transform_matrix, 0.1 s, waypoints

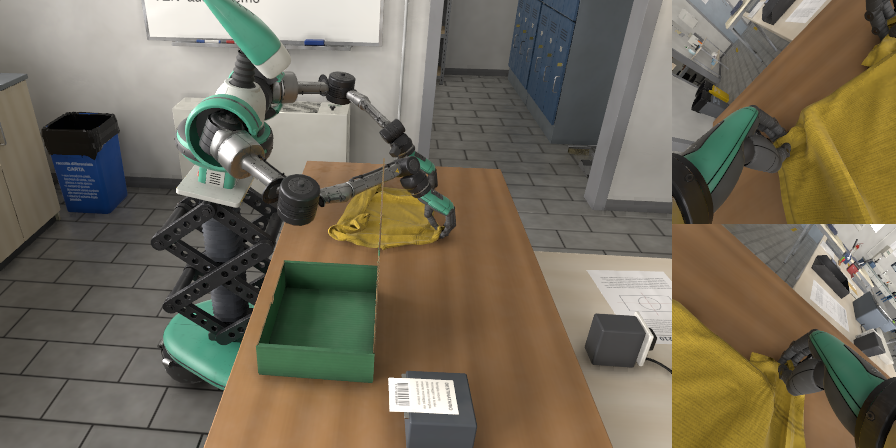R 649 -165 814, 0 0 -100, 100 0 0, 0, tips 16 50 118, 19 62 125, 3 57 123, -13 57 122, -28 59 110. L 614 69 815, 1 1 -100, -100 10 -1, 0, tips 16 -47 119, 19 -60 125, 4 -58 124, -13 -56 122, -27 -57 110. Base. Camera 484 -1538 1597, -8 87 -49, 100 9 1
right matrix: -0.002 1.000 -0.004 0.649 1.000 0.002 0.001 -0.165 0.001 -0.004 -1.000 0.814; gripper: 0.000; thumb: 0.016 0.050 0.118; index: 0.019 0.062 0.125; middle: 0.003 0.057 0.123; ring: -0.013 0.057 0.122; little: -0.028 0.059 0.110
left matrix: -0.099 -0.995 0.010 0.614 -0.995 0.099 0.009 0.069 -0.010 -0.009 -1.000 0.815; gripper: 0.000; thumb: 0.016 -0.047 0.119; index: 0.019 -0.060 0.125; middle: 0.004 -0.058 0.124; ring: -0.013 -0.056 0.122; little: -0.027 -0.057 0.110
base: 0.000 0.000 0.000

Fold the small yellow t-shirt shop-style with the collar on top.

right matrix: -0.006 1.000 0.006 0.648 1.000 0.006 -0.002 -0.165 -0.002 0.006 -1.000 0.813; thumb: 0.021 0.072 0.105; index: 0.019 0.038 0.115; middle: 0.005 0.050 0.120; ring: -0.013 0.056 0.122
left matrix: -0.099 -0.995 0.009 0.614 -0.995 0.099 0.009 0.070 -0.010 -0.008 -1.000 0.814; thumb: 0.021 -0.072 0.105; index: 0.019 -0.037 0.116; middle: 0.004 -0.050 0.121; ring: -0.013 -0.055 0.122
